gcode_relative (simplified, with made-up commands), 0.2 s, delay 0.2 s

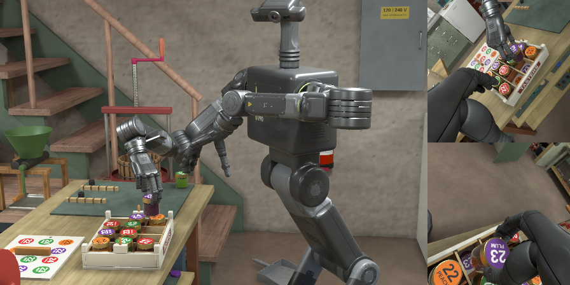R 435 -87 158, 0 -1 -100, -6 100 -1, 44, tips 15 16 124, 23 75 125, 5 76 125, -11 42 56, -22 42 51. L 348 149 291, 0 0 -100, -57 82 0, 96, tips 15 12 123, 21 -106 124, 4 -106 125, -13 -107 122, -28 -104 102. Base. Camera 1011 1564 740, -42 -88 -23, -90 44 -2

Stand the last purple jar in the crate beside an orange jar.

T1 G91 G1 X-0.2 Y0.1 Z-2.2 A-0.2 B0.4 C0.4 S29.8
T2 G91 G1 X-0.3 Y-0.3 Z0.1
